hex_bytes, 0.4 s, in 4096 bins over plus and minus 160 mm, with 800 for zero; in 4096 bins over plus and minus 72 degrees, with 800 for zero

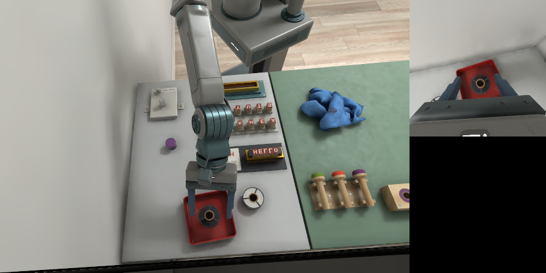R -19 588 106, -5 75 -66, -100 0 8, 77. Base. Camera 660, -5 89 46, 100 6 0

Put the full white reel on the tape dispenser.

67E4D06648667FB7984EB800800800
